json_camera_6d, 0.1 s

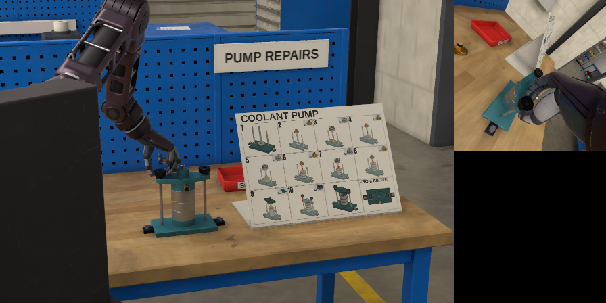R -162 48 1720, 1 95 31, 97 -8 24, 29, tips 12 17 104, 20 60 105, 5 59 105, -8 33 54, -18 33 49. Base. Camera 712, 0 -96 -30
{"arm": {"position": [-0.162, 0.048, 1.720], "rotation": [-0.250, -0.294, 0.923, 0.968, -0.081, 0.236], "gripper": 0.029, "thumb": [0.012, 0.017, 0.104], "index": [0.020, 0.060, 0.105], "middle": [0.005, 0.059, 0.105], "ring": [-0.008, 0.033, 0.054], "little": [-0.018, 0.033, 0.049]}, "base": [0.000, 0.000, 0.000]}

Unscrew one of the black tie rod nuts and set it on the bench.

{"arm": {"position": [-0.162, 0.048, 1.720], "rotation": [0.249, -0.288, 0.925, 0.968, 0.070, -0.239], "gripper": 0.026, "thumb": [0.013, 0.019, 0.104], "index": [0.020, 0.057, 0.105], "middle": [0.005, 0.057, 0.105], "ring": [-0.009, 0.034, 0.055], "little": [-0.017, 0.032, 0.050]}, "base": [0.000, 0.000, 0.000]}
